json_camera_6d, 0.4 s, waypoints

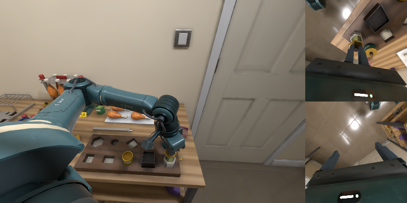R 499 196 56, 0 82 57, -83 -32 46, 110. L 67 182 453, 15 77 62, -45 -50 74, 13. Base. Head 34 34. Camera 524, 0 -82 -57
{"right": {"position": [0.499, 0.196, 0.056], "rotation": [-0.564, 0.468, -0.680, -0.825, -0.320, 0.465], "gripper": 0.110}, "left": {"position": [0.067, 0.182, 0.453], "rotation": [-0.880, 0.388, -0.275, -0.451, -0.500, 0.739], "gripper": 0.013}, "base": [0.000, 0.000, 0.000], "head": [0.599, 0.602]}

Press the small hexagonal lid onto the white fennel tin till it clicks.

{"right": {"position": [0.499, 0.196, 0.055], "rotation": [-0.565, 0.467, -0.680, -0.825, -0.320, 0.465], "gripper": 0.110}, "left": {"position": [0.068, 0.209, 0.473], "rotation": [-0.884, 0.385, -0.265, -0.443, -0.509, 0.738], "gripper": 0.000}, "base": [0.000, 0.000, 0.000], "head": [0.599, 0.602]}
